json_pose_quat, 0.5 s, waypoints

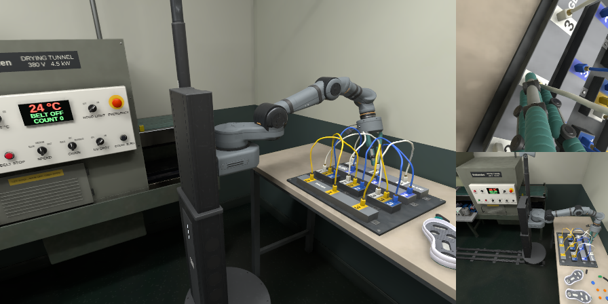R 671 -211 928, -10 -40 -91, -23 -88 42, 16. Base. Camera -355 -874 1385, 39 86 -34, 90 -43 -5
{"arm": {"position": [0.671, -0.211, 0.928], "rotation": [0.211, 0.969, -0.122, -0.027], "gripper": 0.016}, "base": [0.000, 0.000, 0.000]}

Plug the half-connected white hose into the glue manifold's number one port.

{"arm": {"position": [0.671, -0.211, 0.918], "rotation": [0.211, 0.970, -0.122, -0.027], "gripper": 0.000}, "base": [-0.001, 0.000, 0.000]}
